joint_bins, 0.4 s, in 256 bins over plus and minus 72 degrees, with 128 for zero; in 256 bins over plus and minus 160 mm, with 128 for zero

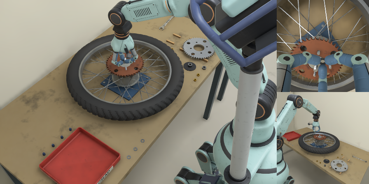R joints -11 23 86 -3 61 -17, 514 99 187, 1 -1 -100, 87 50 1, 11, tips 0 -14 132, 12 6 132, -12 7 132. Torso joints 194. Base. Camera -168 777 1083, 44 -49 -75, -76 -66 -1

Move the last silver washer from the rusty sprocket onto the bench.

110 117 148 124 120 127 0 128 128 128 128 128 128 128 128 128 128 128 128 128
